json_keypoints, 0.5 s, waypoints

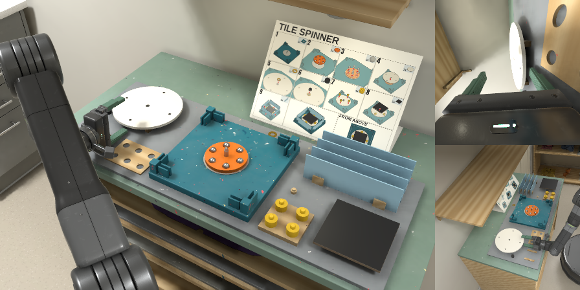R 555 448 76, 99 1 -10, -10 0 -99, 96. Base. Camera -212 -374 888, 64 41 -65, 53 -85 -1
{"arm": {"points": [435.2, 447.4, 88.1, 560.6, 448.3, 133.5, 548.5, 448.0, 17.7]}, "base": [0.0, 0.0, 0.000]}

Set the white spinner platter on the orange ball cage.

{"arm": {"points": [464.3, 447.9, 88.0, 589.8, 448.9, 133.3, 577.5, 448.4, 17.5]}}
